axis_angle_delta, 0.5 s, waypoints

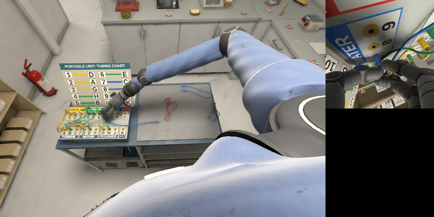R 705 85 89, 13 78 -61, -80 45 40, 0, tips 0 -7 157, 15 12 161, -15 1 158. Base. Head -25 58. Camera 118 -35 905, 47 -22 -85, -43 -90 0

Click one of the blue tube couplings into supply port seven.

position: 0.2 0.0 -0.7; rotation: -0.53 -0.85 -0.01 0.3; thumb: 0.0 0.8 -0.5; index: 0.0 -1.5 -0.7; middle: 0.0 -0.5 -0.3
base: 0.0 0.0 0.0
head: 0.1 0.0
